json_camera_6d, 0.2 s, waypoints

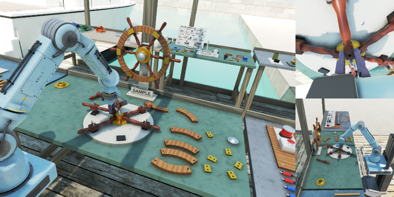R -197 63 1065, -4 83 55, 34 -51 79, 21. Base. Camera 651, 8 -87 -48
{"arm": {"position": [-0.197, 0.063, 1.065], "rotation": [-0.941, -0.222, 0.257, 0.337, -0.510, 0.791], "gripper": 0.021}, "base": [0.000, 0.000, 0.000]}

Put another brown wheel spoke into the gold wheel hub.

{"arm": {"position": [-0.199, 0.069, 1.067], "rotation": [-0.941, -0.220, 0.257, 0.335, -0.511, 0.791], "gripper": 0.000}, "base": [0.000, 0.000, 0.000]}
